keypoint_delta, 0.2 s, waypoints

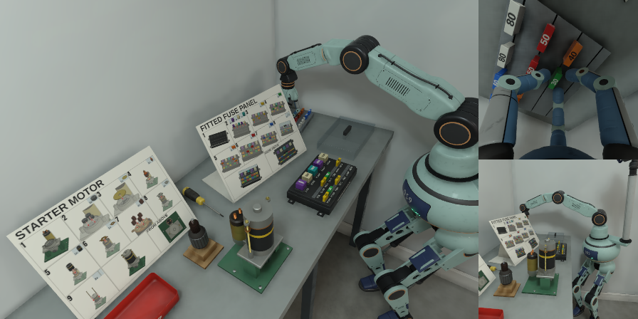R 165 732 1279, 0 100 0, -87 0 49, 26, tips 0 -21 147, 18 10 147, -18 10 146. Base. Camera 774, -6 60 79, 100 10 0

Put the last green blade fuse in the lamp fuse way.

R500500500491500505509500495t500506500i496497500m504498500 B500500500
